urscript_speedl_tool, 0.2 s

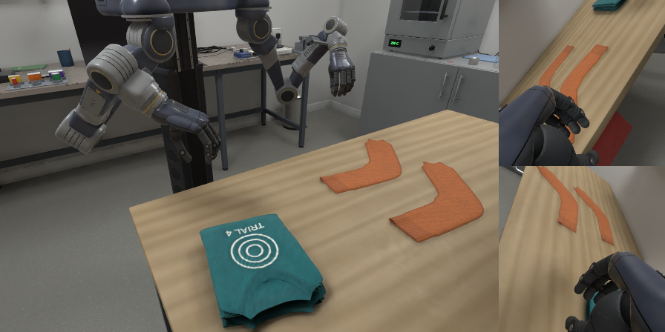R -121 305 592, 10 100 1, 99 -10 9, 30, tips 15 24 124, 21 69 125, 4 69 125, -12 70 122, -28 72 109. L 301 305 1072, 0 100 -9, -3 9 100, 30, tips 15 -24 124, 21 -69 125, 4 -69 125, -12 -70 122, -28 -72 109. Base. Camera 1255, -1 49 87, 100 2 0

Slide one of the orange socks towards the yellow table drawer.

speedl(in_tool([0.000, 0.000, 0.000, 0.00, 0.00, 0.00]), a=5) # right
rq_move(175) # right
set_thumb([0.000, 0.000, 0.000]) # right
set_index([0.000, 0.000, 0.000]) # right
set_middle([0.000, 0.000, 0.000]) # right
set_ring([0.000, 0.000, 0.000]) # right
set_little([0.000, 0.000, 0.000]) # right
speedl(in_tool([0.000, 0.000, 0.000, 0.00, 0.00, 0.00]), a=5) # left
rq_move(176) # left
set_thumb([0.000, 0.000, 0.000]) # left
set_index([0.000, 0.000, 0.000]) # left
set_middle([0.000, 0.000, 0.000]) # left
set_ring([0.000, 0.000, 0.000]) # left
set_little([0.000, 0.000, 0.000]) # left
set_base([0.266, 0.083, -0.08])
